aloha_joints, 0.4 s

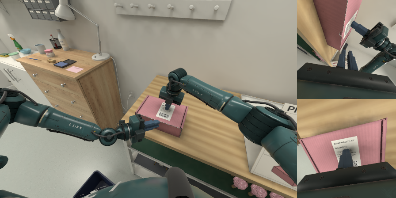R joints 72 5 -76 58 -113 82 63, 574 6 949, 11 11 -99, -20 -97 -13, 0. L joints 75 50 -121 118 -64 -32 -128, 435 48 975, 59 -78 -21, 26 -5 96, 8. Torso joints 470. Base. Head 12 41. Camera 111 16 1406, 74 15 -66, 20 -98 0
[1.313, 0.872, -2.120, 2.062, -1.109, -0.552, -2.240, 0.08, 1.262, 0.086, -1.318, 1.013, -1.967, 1.439, 1.099, 0.00, 0.470, 0.000, 0.000, 0.000, 0.201, 0.720]

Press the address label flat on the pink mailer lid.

[1.312, 0.873, -2.119, 2.061, -1.115, -0.551, -2.235, 0.08, 1.265, 0.100, -1.317, 1.061, -1.965, 1.457, 1.128, 0.00, 0.470, 0.000, 0.000, 0.000, 0.201, 0.720]
